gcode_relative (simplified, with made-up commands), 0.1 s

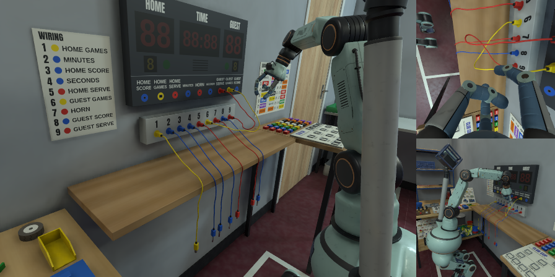R 426 -243 1125, 32 25 -91, 85 -51 16, 39, tips 0 28 102, 24 13 147, -23 13 146. Base. Camera -92 719 1262, 62 -72 -32, -74 -67 5

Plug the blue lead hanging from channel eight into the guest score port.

G91 G1 X-18.3 Y-1.3 Z-13.8 A4.7 B2.6 C-4.4 S38.2
